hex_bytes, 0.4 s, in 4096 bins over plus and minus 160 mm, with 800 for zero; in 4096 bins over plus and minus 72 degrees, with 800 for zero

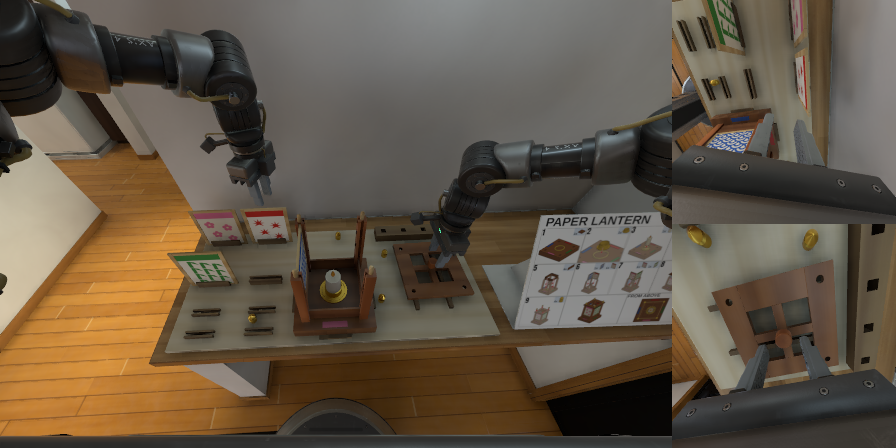R 271 563 392, 0 100 0, -7 0 100, 44. L -181 403 459, 0 100 0, 31 0 95, 30. Base. Head 0 48. Camera 656, 0 74 67, 100 1 0

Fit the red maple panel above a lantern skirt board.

80080080080080080098A98495DA9880380063BBAA800800800800800
